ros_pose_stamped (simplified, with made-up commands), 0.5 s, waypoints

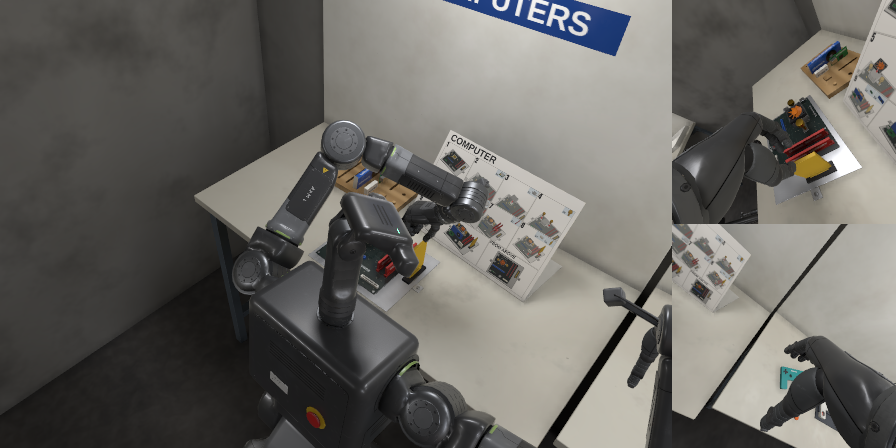R 340 -447 333, 0 0 -100, 100 0 0, 96, tips 15 -12 123, 21 106 124, 4 106 125, -13 107 122, -28 104 102. L 466 100 164, 2 6 -100, 5 -100 -6, 21, tips 15 -29 125, 24 -65 125, 6 -64 125, -10 -40 66, -21 -40 59. Base. Camera -380 -396 1110, 53 49 -69, 69 -73 1
right_pose: {position: {x: 0.3398, y: -0.4468, z: 0.3332}, orientation: {x: -0.707, y: -0.707, z: -0.001, w: 0.002}}
right_gripper: {position: 0.0960}
right_thumb: {thumb_x: 0.0149, thumb_y: -0.0120, thumb_z: 0.1231}
right_index: {index_x: 0.0211, index_y: 0.1056, index_z: 0.1242}
right_middle: {middle_x: 0.0039, middle_y: 0.1063, middle_z: 0.1253}
right_ring: {ring_x: -0.0125, ring_y: 0.1067, ring_z: 0.1216}
right_little: {little_x: -0.0281, little_y: 0.1044, little_z: 0.1022}
left_pose: {position: {x: 0.4658, y: 0.0999, z: 0.1636}, orientation: {x: -0.999, y: -0.023, z: -0.012, w: 0.032}}
left_gripper: {position: 0.0206}
left_thumb: {thumb_x: 0.0146, thumb_y: -0.0289, thumb_z: 0.1248}
left_index: {index_x: 0.0240, index_y: -0.0646, index_z: 0.1255}
left_middle: {middle_x: 0.0061, middle_y: -0.0644, middle_z: 0.1251}
left_ring: {ring_x: -0.0097, ring_y: -0.0401, ring_z: 0.0657}
left_little: {little_x: -0.0210, little_y: -0.0395, little_z: 0.0592}
base: {forward: 0.0000, left: 0.0000, turn_left: 0.000}

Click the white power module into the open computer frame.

right_pose: {position: {x: 0.3404, y: -0.4425, z: 0.3346}, orientation: {x: -0.707, y: -0.707, z: 0.001, w: 0.000}}
left_pose: {position: {x: 0.4661, y: 0.1031, z: 0.1631}, orientation: {x: -0.999, y: -0.023, z: -0.012, w: 0.031}}
left_gripper: {position: 0.0209}
left_thumb: {thumb_x: 0.0146, thumb_y: -0.0282, thumb_z: 0.1245}
left_index: {index_x: 0.0234, index_y: -0.0651, index_z: 0.1254}
left_middle: {middle_x: 0.0061, middle_y: -0.0647, middle_z: 0.1252}
left_ring: {ring_x: -0.0097, ring_y: -0.0397, ring_z: 0.0651}
left_little: {little_x: -0.0213, little_y: -0.0395, little_z: 0.0595}
base: {forward: 0.0401, left: 0.0821, turn_left: 0.002}
